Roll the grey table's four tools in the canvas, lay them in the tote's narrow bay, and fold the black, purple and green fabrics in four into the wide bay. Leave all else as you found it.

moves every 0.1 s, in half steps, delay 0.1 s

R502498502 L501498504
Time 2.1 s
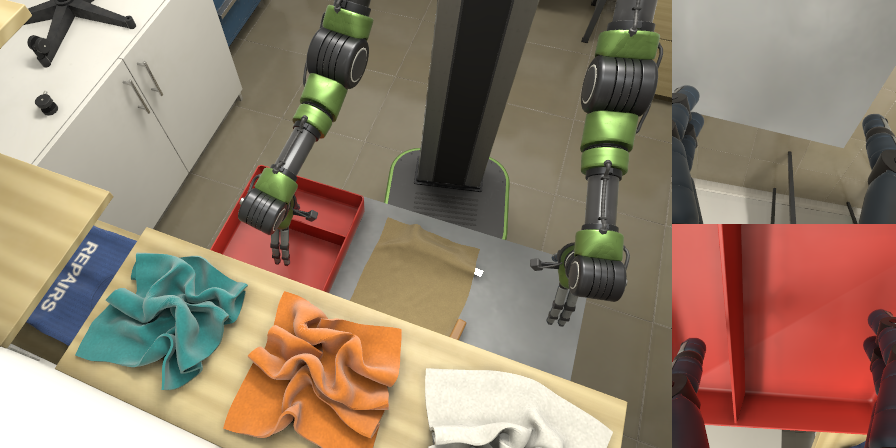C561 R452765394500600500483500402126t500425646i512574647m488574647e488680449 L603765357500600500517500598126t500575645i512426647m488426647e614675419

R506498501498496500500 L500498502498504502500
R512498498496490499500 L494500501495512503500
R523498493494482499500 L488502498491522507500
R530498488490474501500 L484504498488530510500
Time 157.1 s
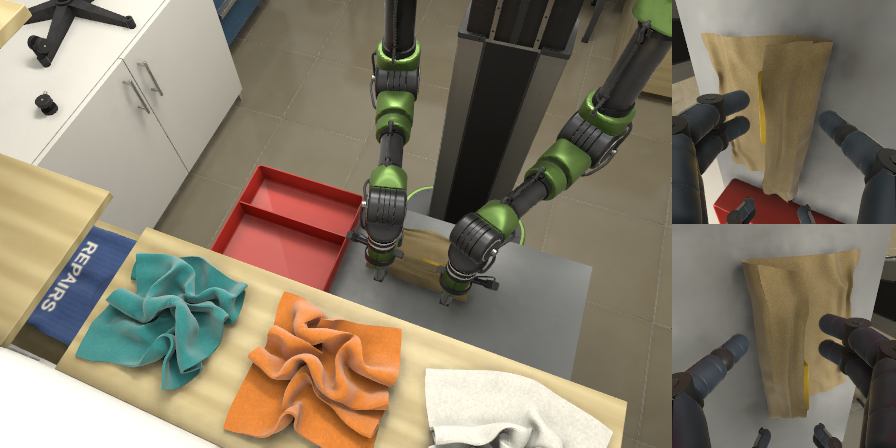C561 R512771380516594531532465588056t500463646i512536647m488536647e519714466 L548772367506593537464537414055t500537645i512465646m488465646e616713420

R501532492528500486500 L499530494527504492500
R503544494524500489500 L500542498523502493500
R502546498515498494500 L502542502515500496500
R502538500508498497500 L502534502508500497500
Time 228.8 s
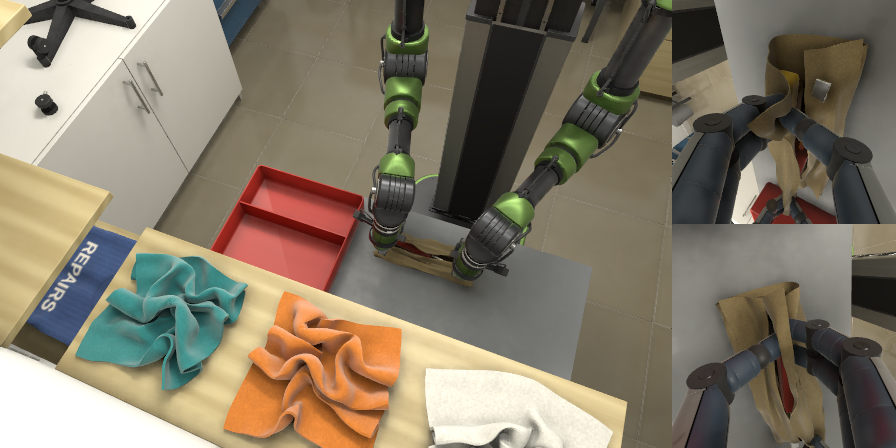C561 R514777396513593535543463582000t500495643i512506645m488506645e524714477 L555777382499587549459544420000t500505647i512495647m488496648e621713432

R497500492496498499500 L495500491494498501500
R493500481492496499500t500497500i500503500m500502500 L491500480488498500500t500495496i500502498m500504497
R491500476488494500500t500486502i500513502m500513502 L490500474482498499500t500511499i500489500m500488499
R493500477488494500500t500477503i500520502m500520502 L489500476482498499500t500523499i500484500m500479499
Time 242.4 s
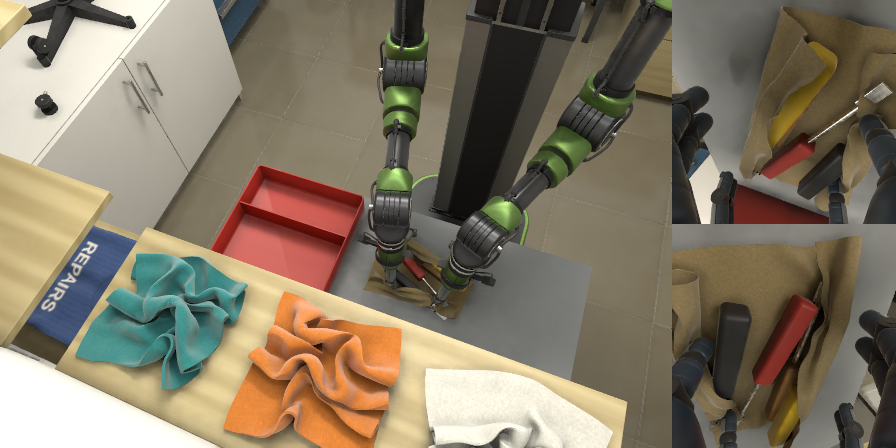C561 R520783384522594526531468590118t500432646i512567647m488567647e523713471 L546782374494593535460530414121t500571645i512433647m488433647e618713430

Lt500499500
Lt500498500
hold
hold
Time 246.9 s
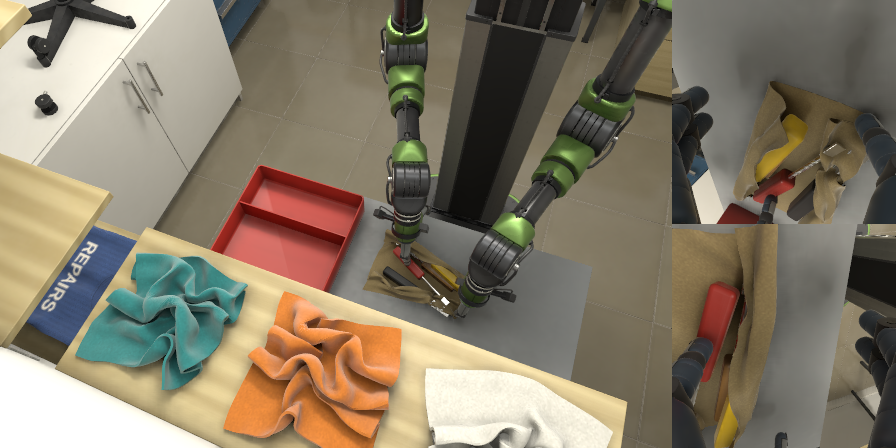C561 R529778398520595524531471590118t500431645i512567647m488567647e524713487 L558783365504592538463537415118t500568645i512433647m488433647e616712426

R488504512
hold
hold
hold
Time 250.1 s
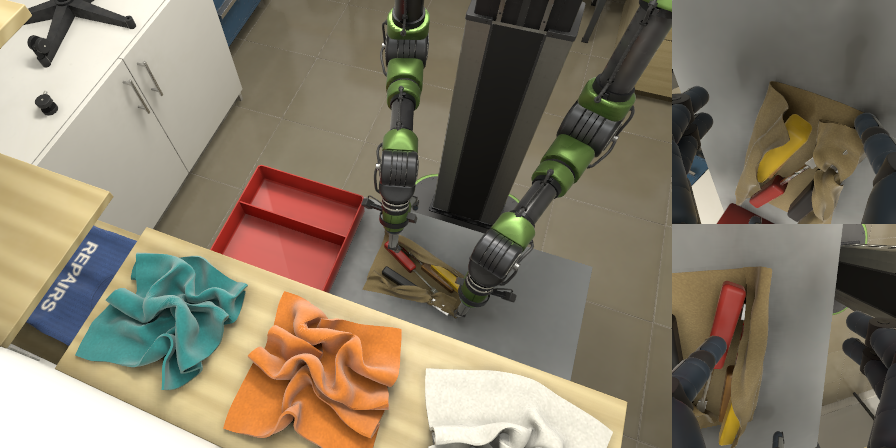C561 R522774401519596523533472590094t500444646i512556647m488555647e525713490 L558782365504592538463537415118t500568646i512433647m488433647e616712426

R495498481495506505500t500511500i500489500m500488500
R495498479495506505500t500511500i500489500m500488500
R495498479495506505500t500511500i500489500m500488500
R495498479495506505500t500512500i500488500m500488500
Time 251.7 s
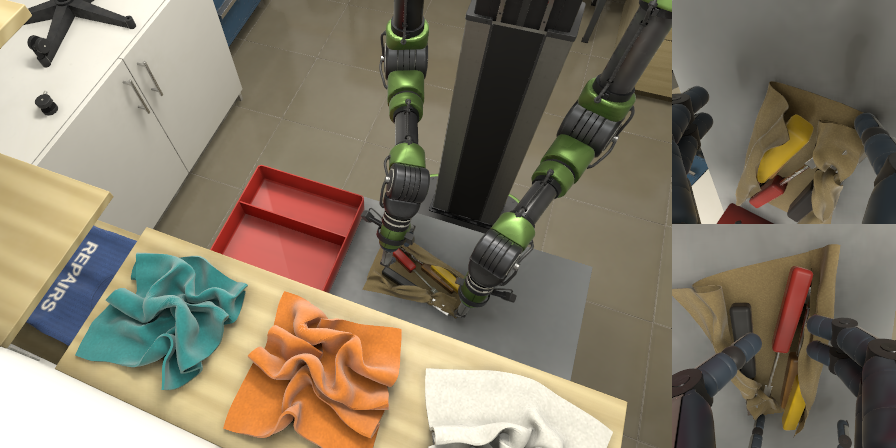C561 R517773385508599509550488586036t500473646i512526647m488526647e524714482 L558783365504592538463537415118t500568646i512433647m488433647e616712426

R497504481495506505500
R497506481495506505500
R497506481493506505500
R497508481493508505500
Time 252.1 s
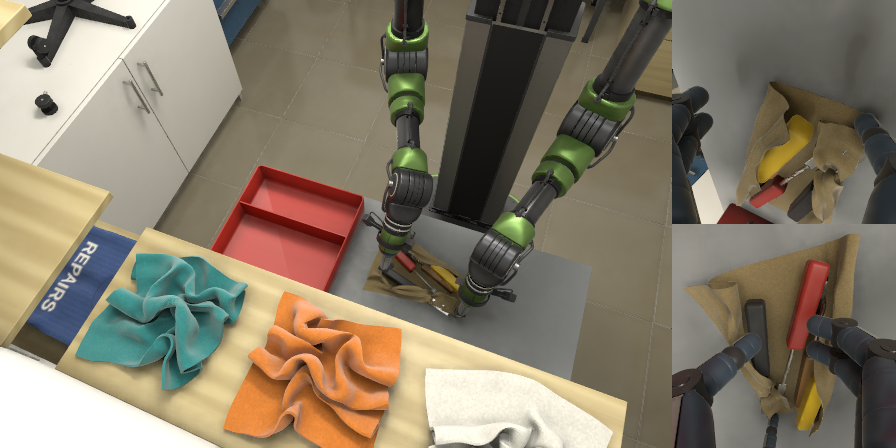C561 R516774382505600506553492584036t500473646i512526647m488526647e524714480 L558783365504592538463537415118t500568646i512433647m488433647e616712426

R497510481493506505500
R496512483495506505500
R496510483495506505500 Lt500500499
R498508486495506505500
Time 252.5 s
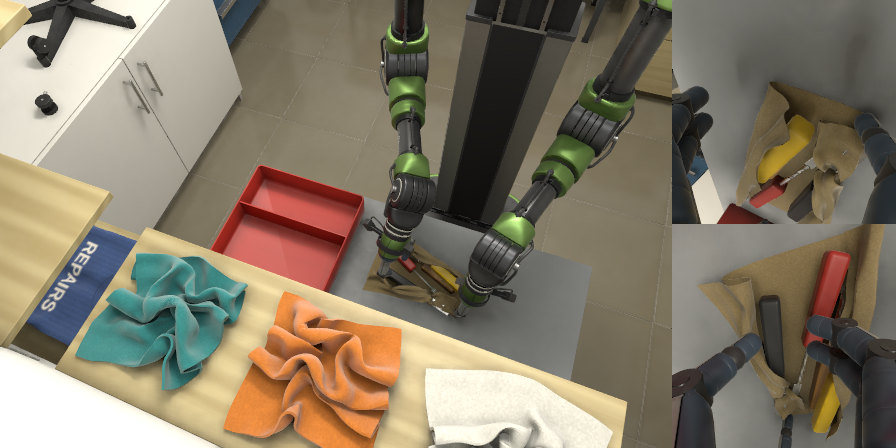C561 R516776378503600503557496582036t500473646i512526647m488526647e524714478 L558783365504592538463537415118t500568646i512433647m488433647e616712426

R499506490495504503500
hold
Lt500500501
hold
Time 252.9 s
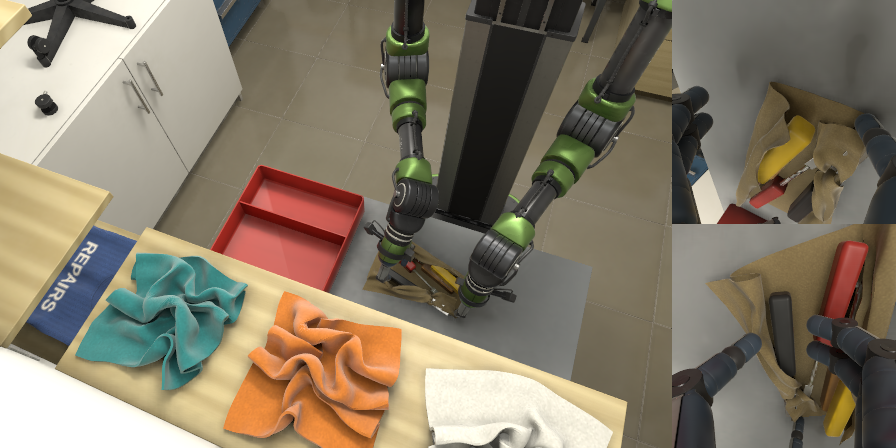C561 R515778376500600500559500581036t500473646i512526647m488526647e524714476 L558783365504592538463537415118t500568645i512433647m488433647e616712426

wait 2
R500502502t500504500i500496500m500497500
R498508502t500504499i500497499
R498514502t500503500i500497500
R497516504t500503499i500497499m500498499
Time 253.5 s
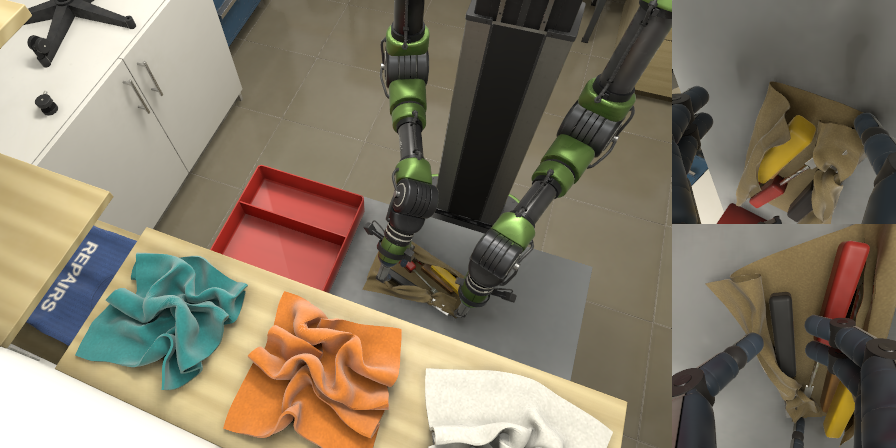C561 R515778376500600500559500581032t500475646i512524647m488524647e524714476 L558783365504592538463537415118t500568646i512433647m488433647e616712426

R499518504t500500501i500501500m500500501
R499518504t500499500i500499500m500499500
R500520502t500499500 Lt500501500
R500520500
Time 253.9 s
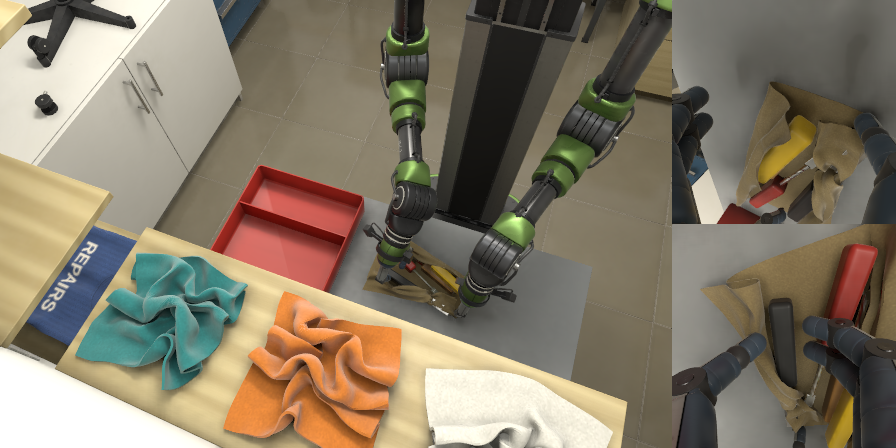C561 R515782376500600500559500581029t500476646i512523646m488523647e524714476 L558783365504592538463537415118t500568646i512433647m488433647e616712426

R502520502
R502518502
R502514502
R500512500
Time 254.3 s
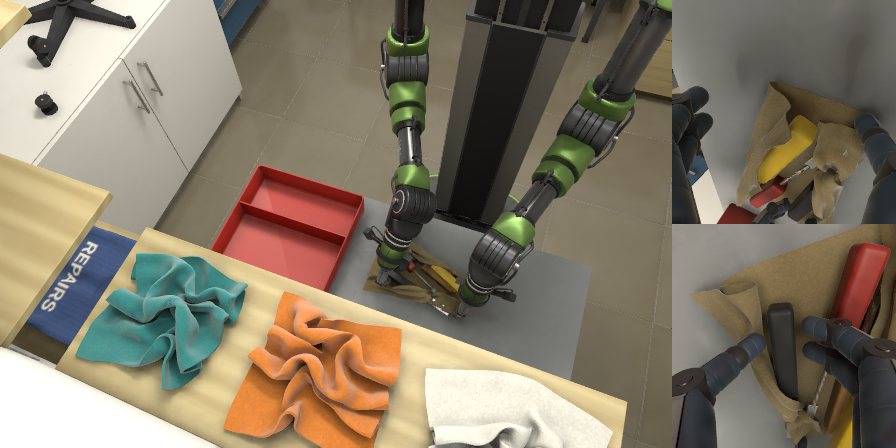C561 R515785376500600500559500581029t500476645i512522646m488522646e524714476 L558783365504592538463537415118t500568646i512433647m488433647e616712426

Lt500501499
Rm500501500
hold
hold
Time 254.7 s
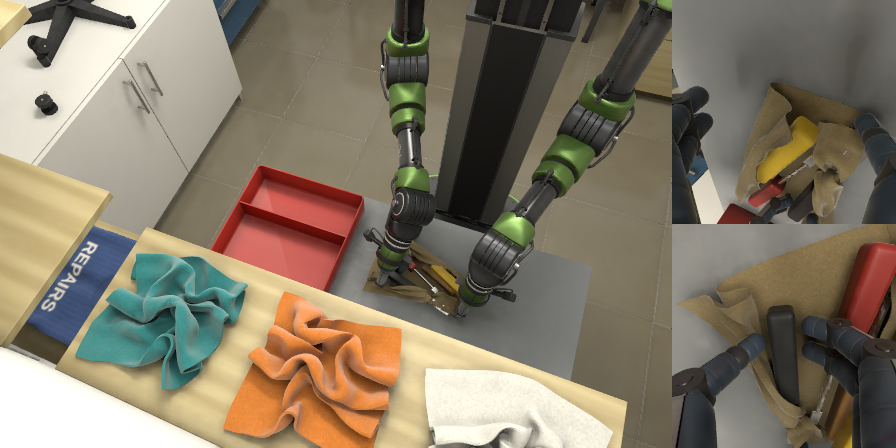C561 R514787376500600500559500581029t500476645i512522646m488522646e524714475 L558783365504592538463537415118t500568645i512433647m488433647e616712426

Rt500504500i500496500m500497500
Rm500496500
Rt500504500i500495500m500496500
Rt500504500i500495500m500496500
Rt500504500i500495500m500496500
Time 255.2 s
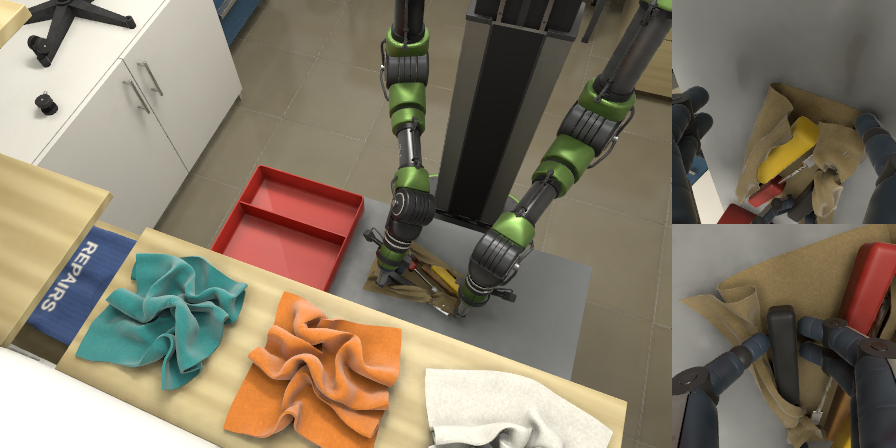C561 R514787376500600500559500581022t500480645i512519646m488519646e524714475 L558783365504592538463537415118t500568645i512433647m488433647e616712426

Rt500499500i500501500m500496500
Rt500504499i500497499m500498499
Rt500512496i500490497m500491497
Rt500520491i500484494m500486494
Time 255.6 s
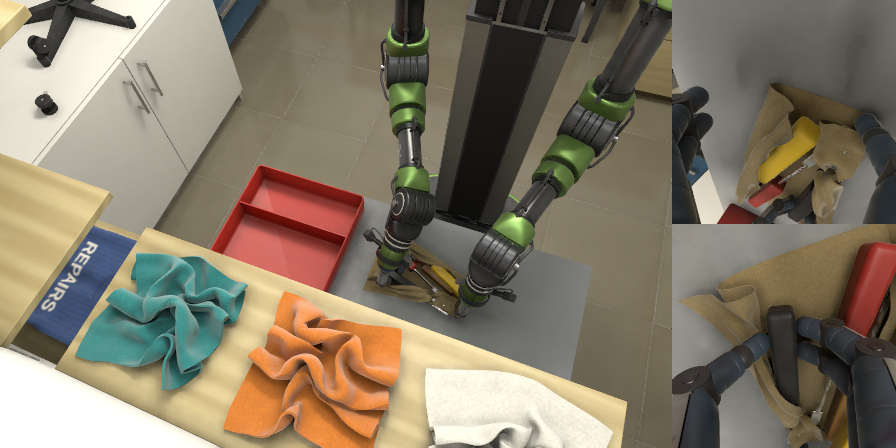C561 R514787376500600500559500581020t500480646i512518647m488517647e524714475 L558783365504592538463537415118t500568645i512433647m488433647e616712426

Rt500522490i500483493m500484494
hold
Rt500520491 Lt500500501
hold
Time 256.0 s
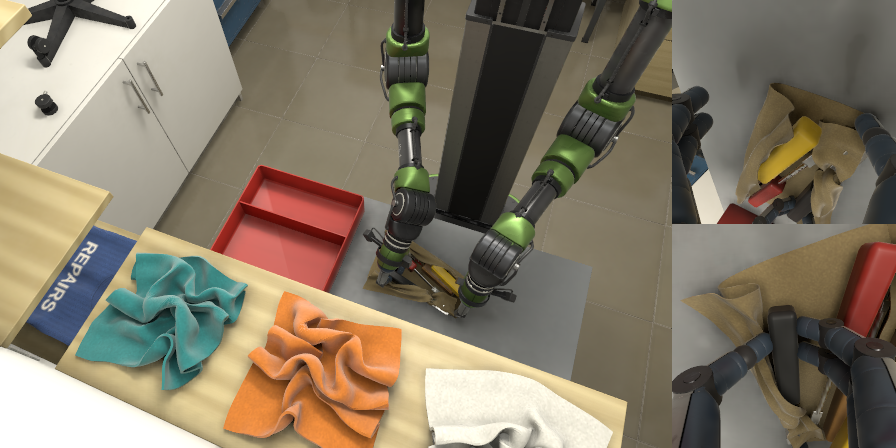C561 R514787376500600500559500581016t500483644i512517647m488516646e524714475 L558783365504592538463537415118t500568645i512433647m488433647e616712426

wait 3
Lt500501499
hold
R500498502
R497496504
R493494507
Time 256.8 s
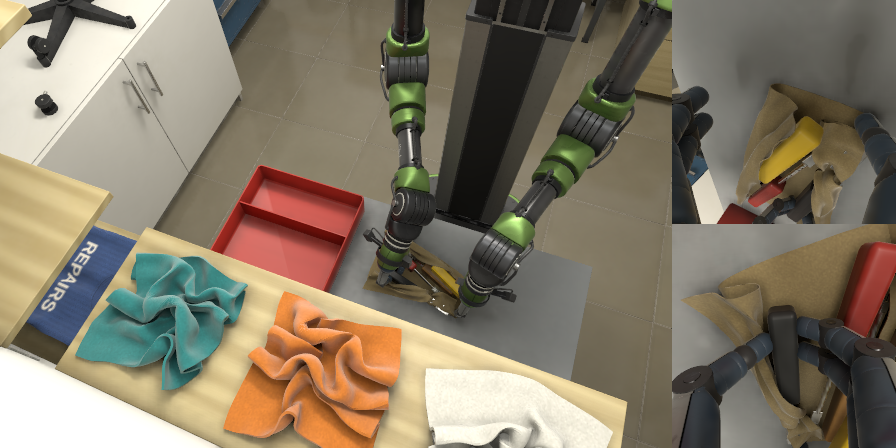C561 R514787376500600500559500581016t500483644i512517646m488516646e524714475 L558783365504592538463537415118t500568645i512433647m488433647e616712426

R488494510
R484494514
R482496515
R480496515
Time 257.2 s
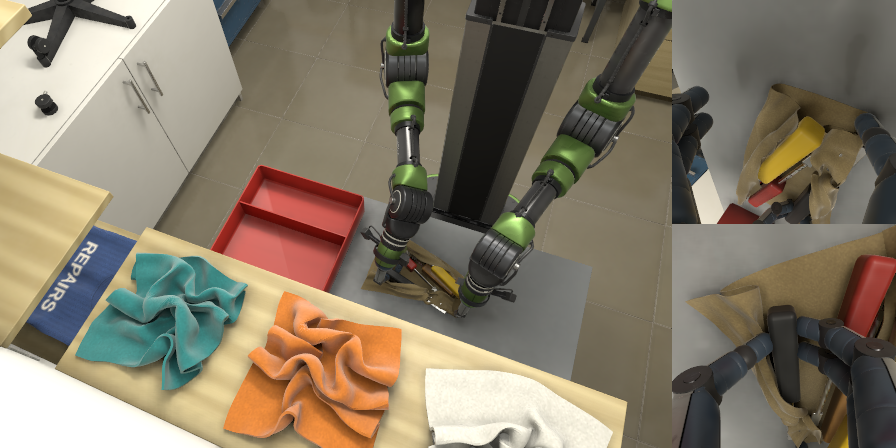C561 R513786377500600500559500581016t500483644i512516646m488517646e524714477 L558783365504592538463537415118t500568645i512433647m488433647e616712426

R484496514
R488496510
R493498507
hold
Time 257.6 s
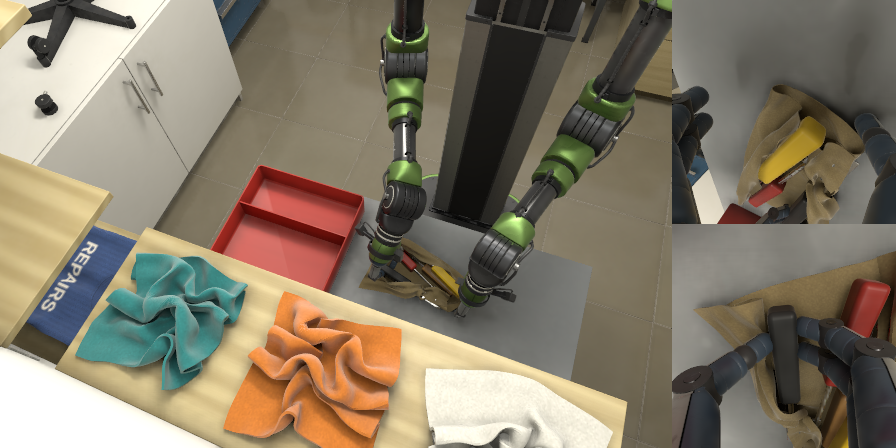C561 R510786380500600500559500581016t500483644i512517646m488517646e524714479 L558783365504592538463537415118t500568645i512433647m488433647e616712426

hold
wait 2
L500494500
L500486500t500499500
L500478500t500499500
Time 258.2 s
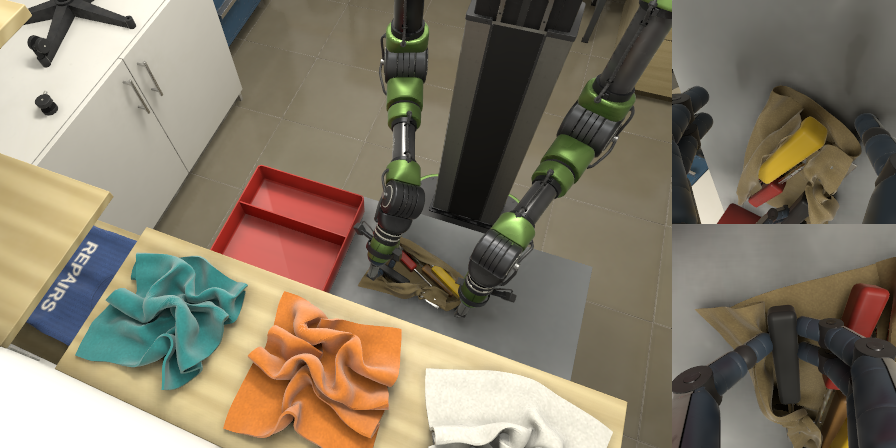C561 R509786380500600500559500581016t500483644i512517646m488517646e524714479 L558782365504592538463537415118t500568645i512433647m488433647e616712426

L500472500
L496470501
L492472503t500501500
L485480508
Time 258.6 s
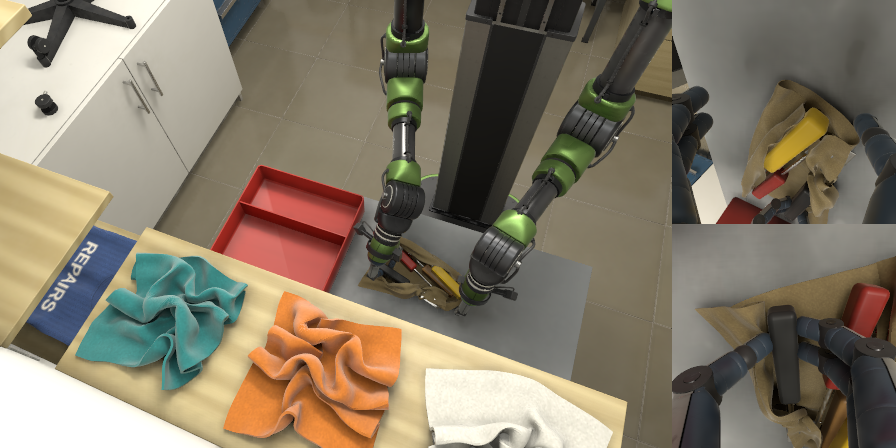C561 R509786380500600500559500581016t500483644i512517646m488517646e524714479 L558778365504592538463537415117t500567645i512433647m488433647e616712426

L480488513
L477498517
L477504517
L484514512
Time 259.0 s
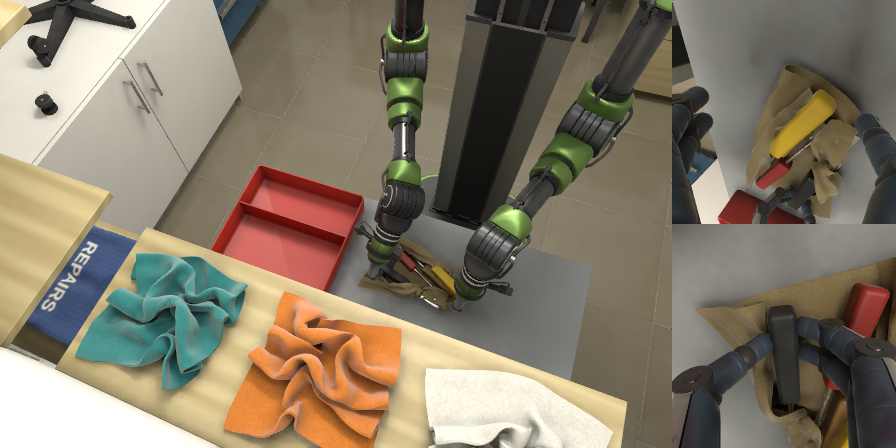C561 R509786380500600500559500581016t500483644i512517646m488517646e524714479 L555776367504592538463537415118t500569645i512433647m488433647e616712426

L493522507
L499528504
L499530504
L499524504
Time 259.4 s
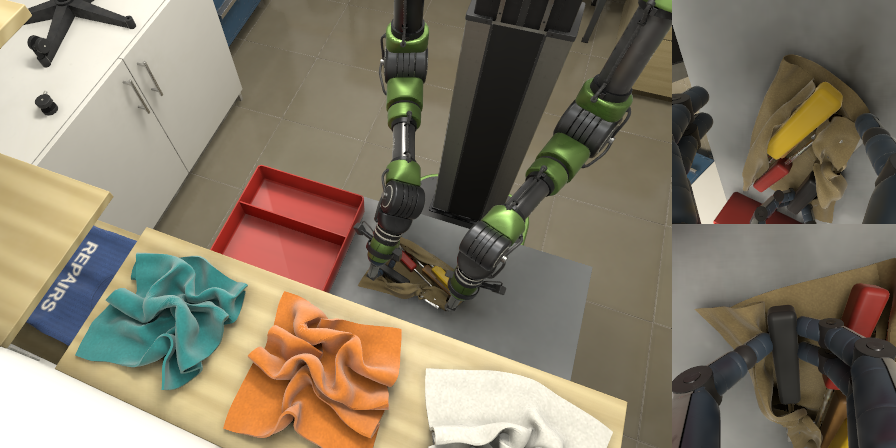C561 R509786380500600500559500581016t500483644i512517646m488517646e524714479 L553779368504592538463537415118t500569645i512433647m488433647e615712426

L500518502
hold
L502504502
hold
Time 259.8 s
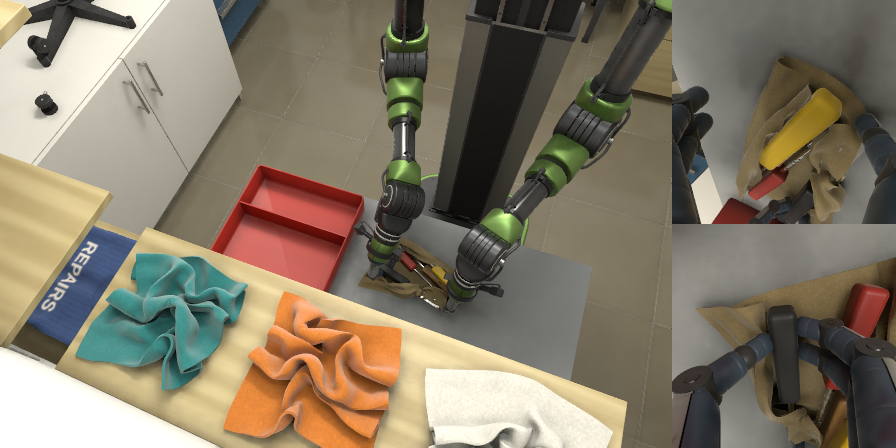C561 R509786380500600500559500581016t500483644i512517646m488517646e524714479 L552783368504592538463537415117t500568646i512433647m488433647e614712425

hold
R500498502
R497498504
R493498507
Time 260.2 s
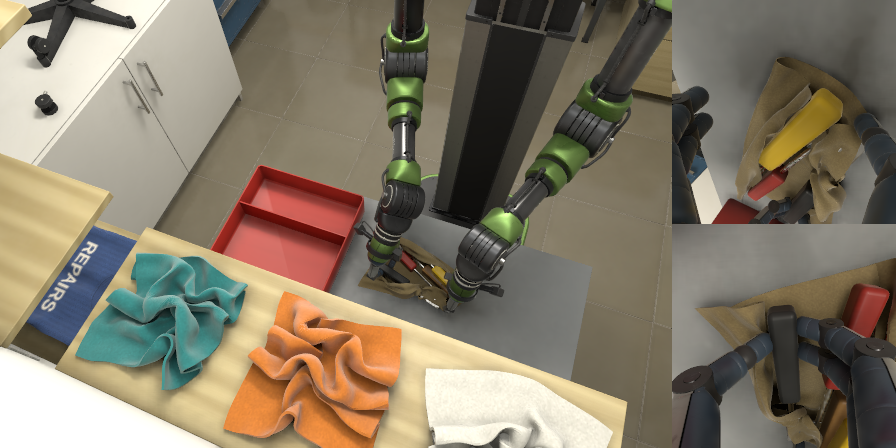C561 R509786380500600500559500581016t500483644i512517646m488517646e524714479 L552783368504593537463536414117t500568646i512433647m488433647e615712426

R491498507
R491498509
R491498509
R491498509
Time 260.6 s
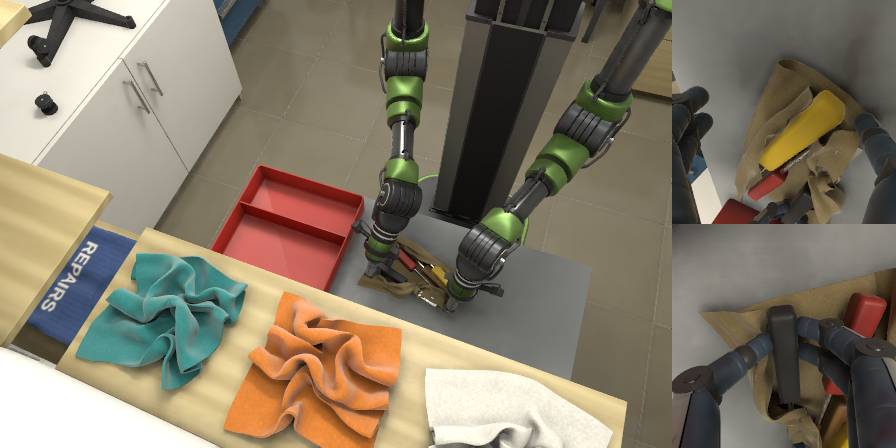C561 R507786381500600500559500581016t500483644i512516646m488517646e524714480 L552783368504593537463536414117t500568646i512433647m488433647e615712426

R491498507 Lt500502500
R493498507
R493498505
hold
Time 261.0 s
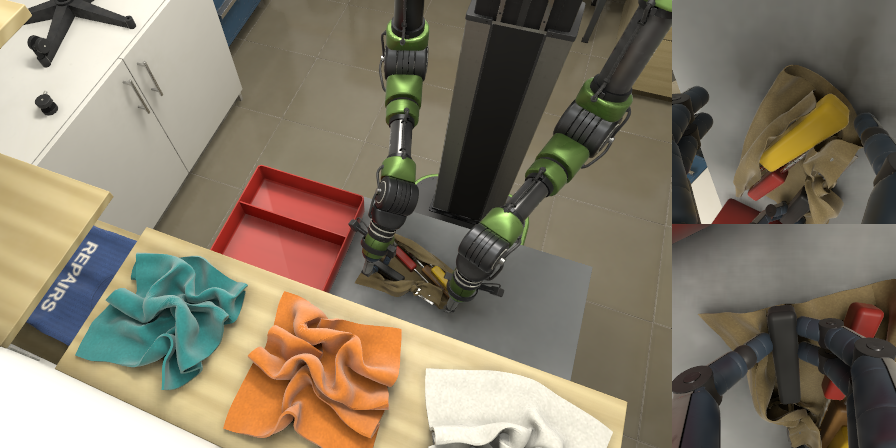C561 R506786382500600500559500581016t500483644i512517646m488517646e524714481 L552783368504593537463536414117t500568646i512433647m488433647e615712426

Lt500502499
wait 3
R502500502
hold
hold
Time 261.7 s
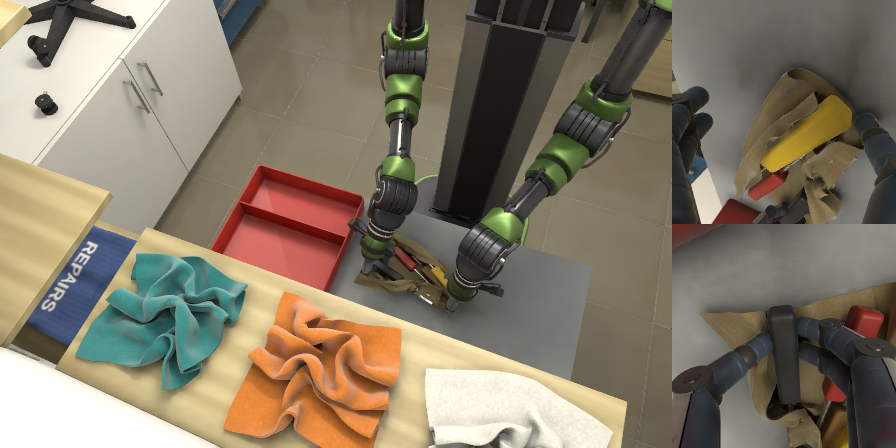C561 R505786383500600500559500581016t500483644i512517646m488517646e524714481 L552783368504593537463536414117t500568646i512433647m488433647e615712426

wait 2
R502496500 L502498500
R502496498 L504490501
R503494496 L504480499t500502499
R505494497 L505472497t500501500
R505492497 L507470497t500499500
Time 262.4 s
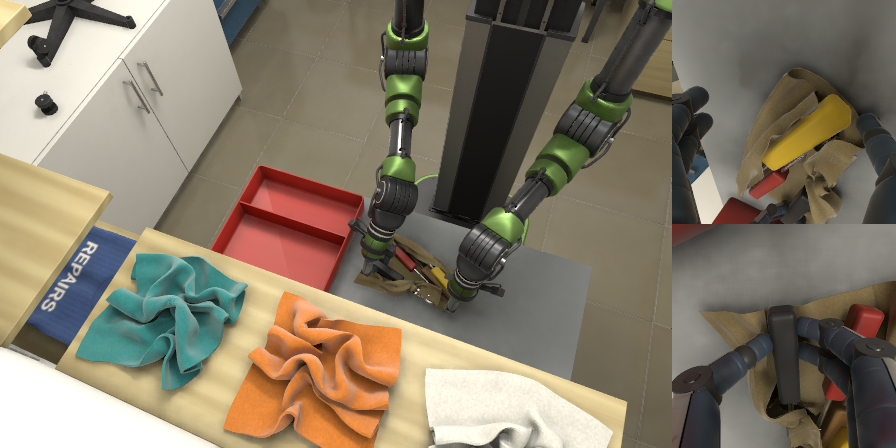C561 R506786382500600500559500581016t500483644i512517646m488517646e524714481 L553781368504592538463537415119t500569645i512433647m488433647e615712426

R505492497 L507470497
R505492497 L507468497
R505494497 L505470497
R505494497 L505474497
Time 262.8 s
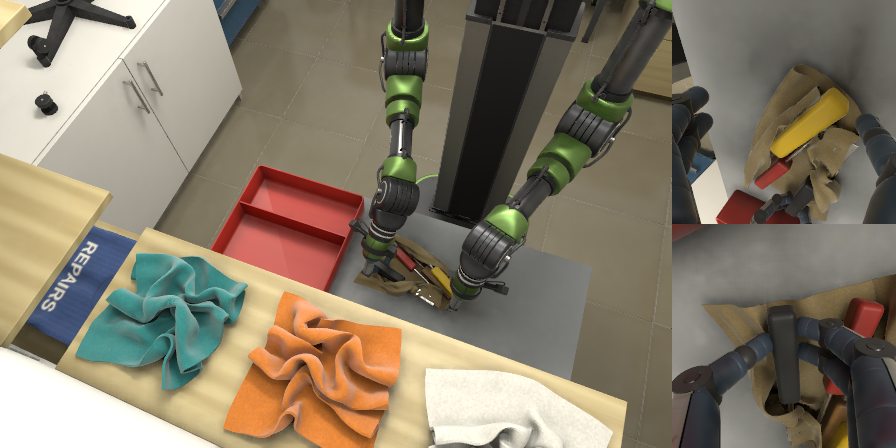C561 R506784381500600500559500581016t500483644i512517646m488517646e524714480 L554776367504592538463537415118t500568645i512433647m488433647e615712426

R503494496 L503482496t500495500i500504500m500504500
L503488496498500500500t500487500i500512500m500511500
R500494498 L503492494496500501500t500487500i500512500m500511500
R501492496 L503494490493498503500t500487500i500512500m500511500
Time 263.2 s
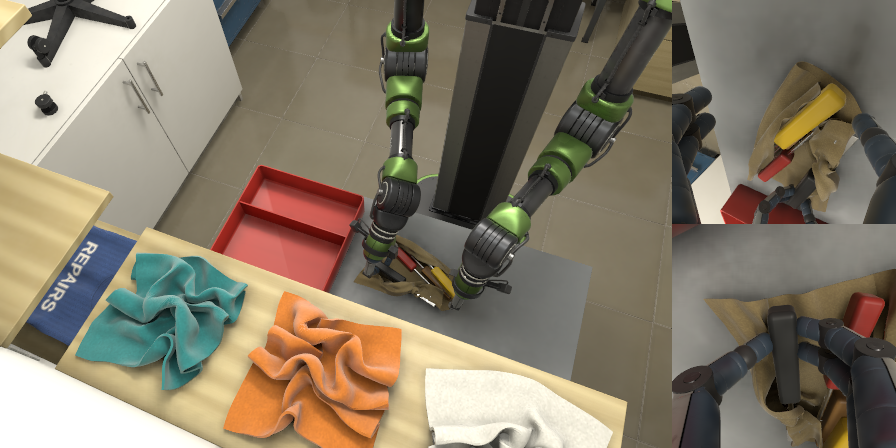C561 R507784381500600500559500581016t500483644i512517646m488517646e524714480 L554773366504592538463537415109t500563645i512438647m488438647e615712425

R499490494 L506494487493498505500t500487500i500512500m500511500
R499490494 L506494485491498505500t500487500i500512500m500511500
R499490494 L505494482491500505500t500487500i500512500m500511500
R499490494 L505494482489500504500t500488500i500512500m500511500
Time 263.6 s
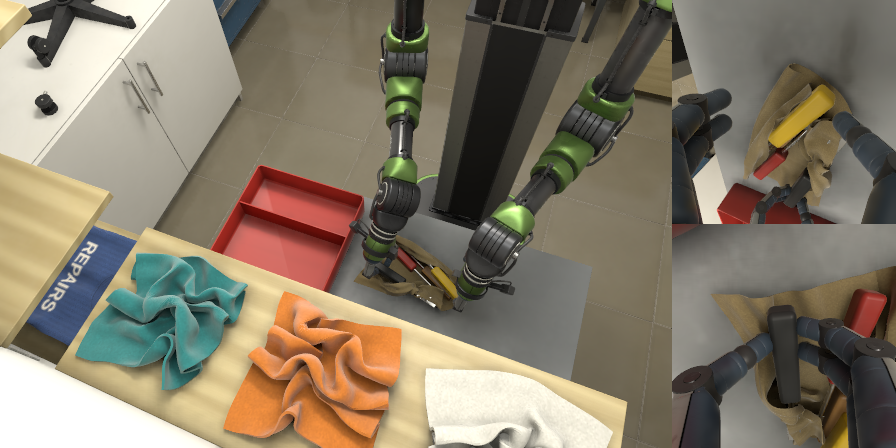C561 R506782379500600500559500581016t500483644i512516646m488517646e524714479 L555772364502594534463532413078t500547645i512453647m488451647e616712426

R499490494 L506494485491500505500t500494500i500512500m500512500
R499490494 L506494485491498505500t500495500i500505500m500511500
R499490492 L506492485491498505500t500496500i500505500m500505500
R497490492 L505494482489498504500t500499500i500501500m500501500
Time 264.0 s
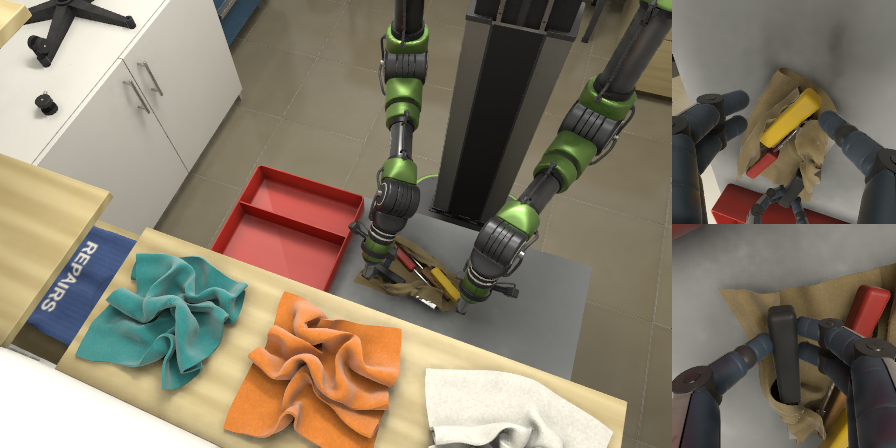C561 R506781378500600500559500581016t500483644i512516646m488517646e524714478 L555771361499596529462526411055t500537645i512465647m488464647e617712427

R497492492 L505494482489498506500t500493499i500506499m500504499
R495492491 L505496482491498507500t500498500i500502500m500502500
R495494491 L503496482491500507500t500494499i500504499m500505499
R495494491 L503496480491500505500t500501500i500499500m500500501
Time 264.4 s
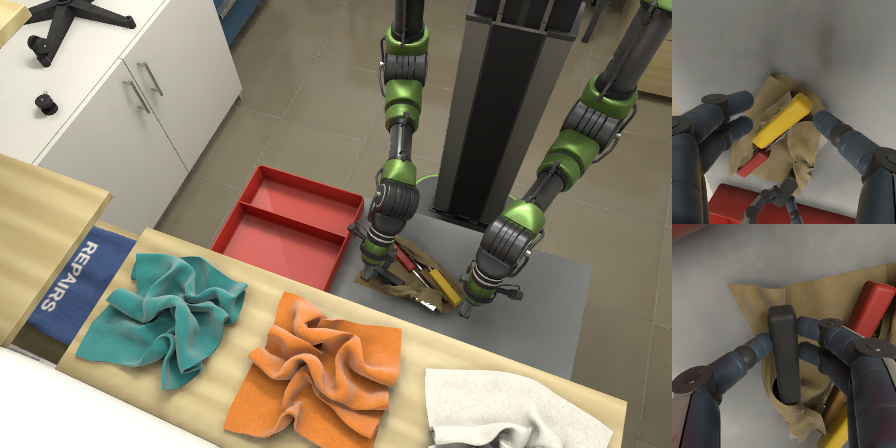C561 R505780376500600500559500581016t500483644i512516646m488517646e524714476 L556770357495597523463520409046t500532645i512469646m488468646e619713428

R497494492 L501496480489498504500m500499500
R495494491 L501498480489498504500t500503501
R495494491 L501498480491498505500
R495494491 L501500478491498505500
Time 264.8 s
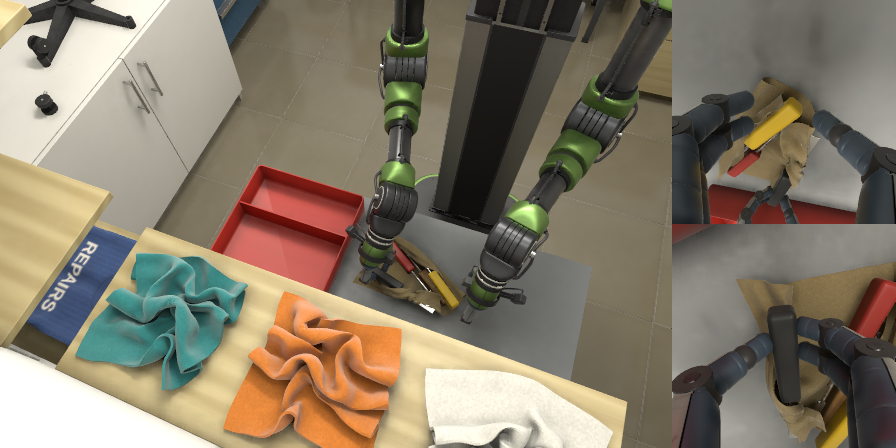C561 R505779375500600500559500581016t500483644i512516646m488517646e524714474 L556770353492598518463513408047t500532645i512468646m488468647e619713429

R495494491 L500500476491498507500
R495496491 L498502475491498507500
R495496491 L496502473491500507500
R495496491 L496502473491500505500
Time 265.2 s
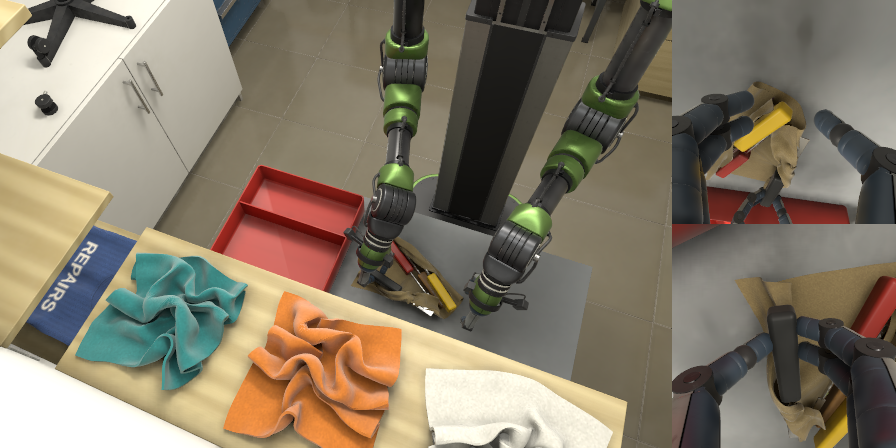C561 R504778373500600500559500581016t500483644i512516646m488517646e523713472 L556770348488599512463507407049t500533646i512468646m488468647e619713428

R495494491 L496502475491498505500
R495494493 L495502479493498505500
L496502485493498505500
hold
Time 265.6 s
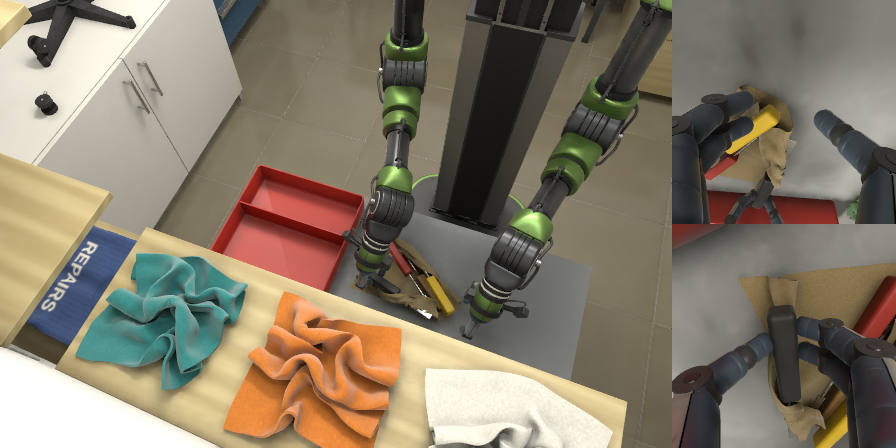C561 R503778371500600500559500581016t500483644i512516646m488517646e523713471 L555771344485599508464502407049t500533646i512468646m488468647e619713427

R500498500
hold
hold
hold
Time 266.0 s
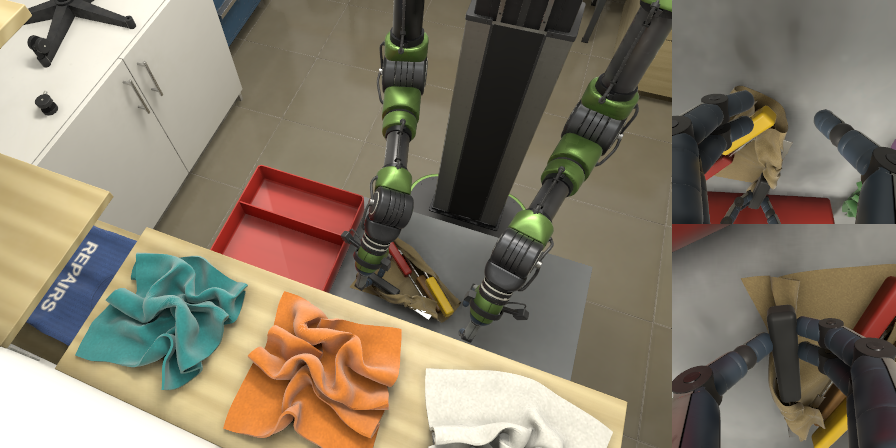C561 R502778371500600500559500581016t500483644i512516646m488517646e523713470 L554771342484598506464500407049t500533646i512468646m488468647e619713427

hold
R502498502
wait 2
R500502500 L497498508498504498500
R500504500 L492498515499508496500
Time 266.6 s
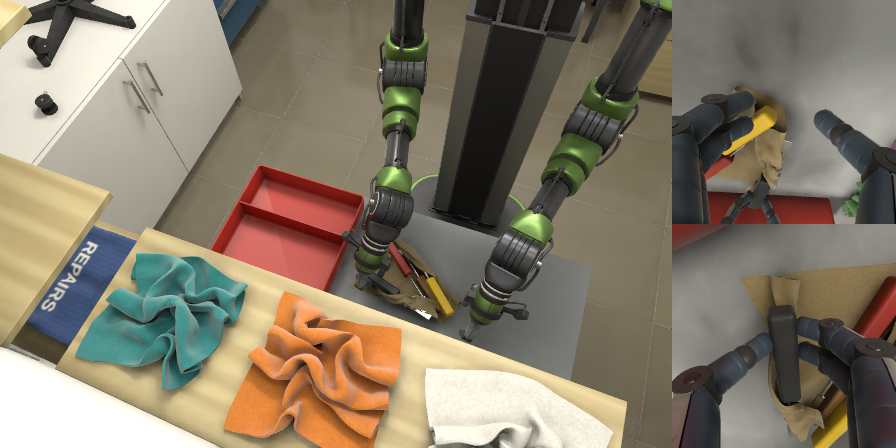C561 R502778371500600500559500581016t500483644i512516646m488517646e523713470 L554771342484598506464500407049t500533646i512468646m488468647e619713427

R500508500 L484496524497512492500
R500510500 L479496529495514491500
R498512498 L477496533494514489500
R498512498 L475496535493514491500
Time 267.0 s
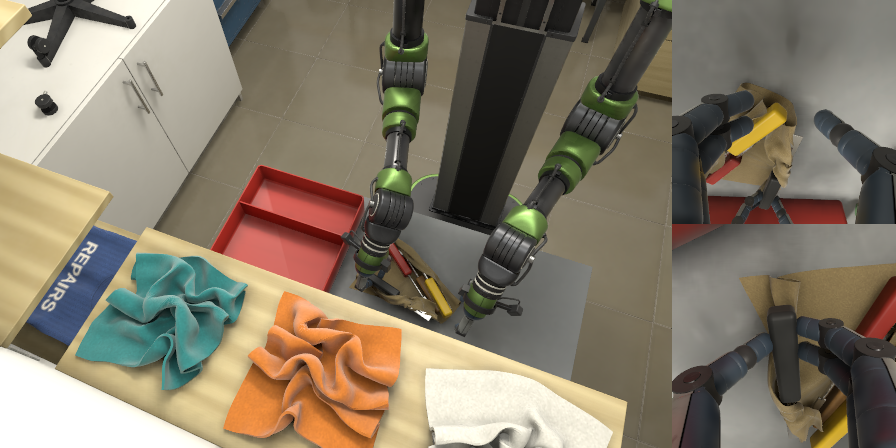C561 R502779370500600500559500581016t500483644i512516646m488517646e523713470 L552771346488599505459500409049t500533646i512468646m488468647e618713428

R498514498 L475498535495514491500
R500512498 L475500535495512491500
R500514498 L475500535497512492500
R500512498 L475500535497510493500
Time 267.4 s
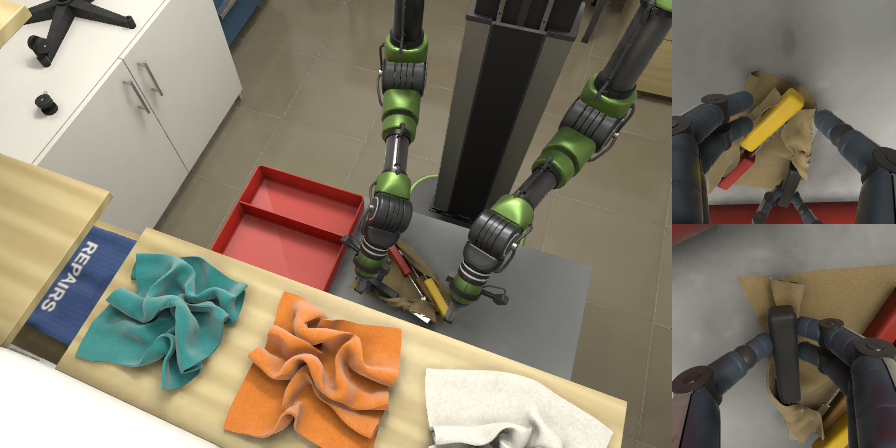C561 R502782370500600500559500581016t500483644i512516646m488517646e523713469 L548770352494600502451499413049t500533646i512468646m488468647e618713429

R498512498 L475502533497510493500
R498512498 L477502531497508495500
R500510498 L480502527499506496500
R500508500 L485500520498504498500
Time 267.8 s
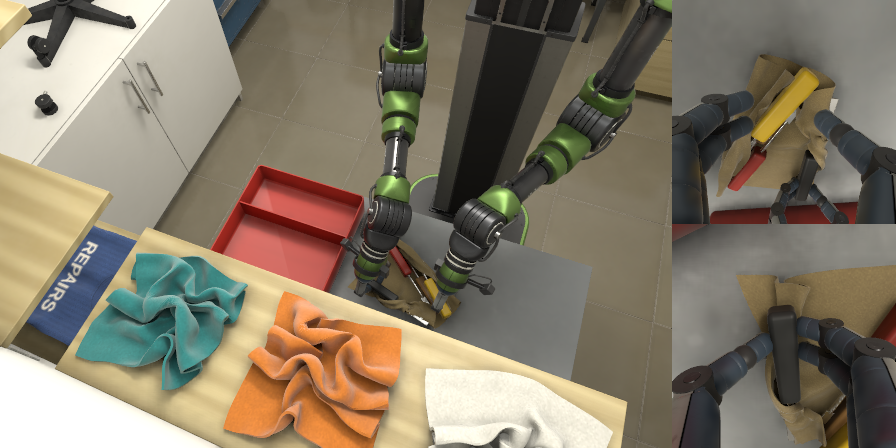C561 R502785369500600500559500581016t500483644i512517646m488517646e523713468 L543771357499600500446499416049t500533646i512468646m488468647e617713430

L492500513
R502502502 L497500506500502500500
hold
hold
